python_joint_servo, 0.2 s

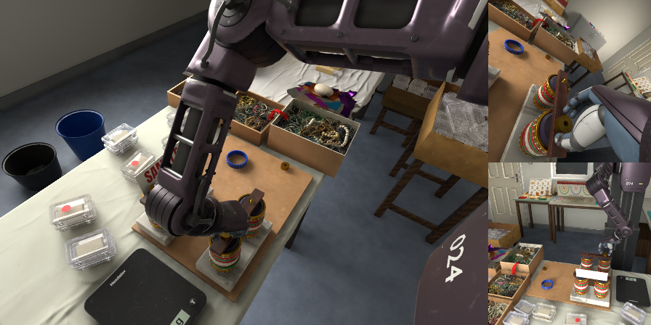R joints 81 14 -139 94 -90 74 20, 351 -147 178, 0 0 -100, -48 -88 0, 33, tips 12 17 105, 20 62 105, 5 62 105, -9 34 56, -18 32 50. Torso joints 880. Base. Camera 222 107 693, 26 -63 -73, -89 -46 8
arm.servo_j([1.409, 0.246, -2.430, 1.638, -1.563, 1.293, 0.357])
arm.gripper.move(0.033)
arm.move_thumb(0.012, 0.017, 0.105)
arm.move_index(0.020, 0.062, 0.105)
arm.move_middle(0.005, 0.062, 0.105)
arm.move_ring(-0.009, 0.034, 0.056)
arm.move_little(-0.018, 0.032, 0.050)
torso.move(0.880)
base.move(0.000, 0.000, 0.000)

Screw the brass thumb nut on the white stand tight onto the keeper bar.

arm.servo_j([1.413, 0.236, -2.442, 1.656, -1.592, 1.294, 0.353])
arm.move_ring(-0.009, 0.034, 0.055)
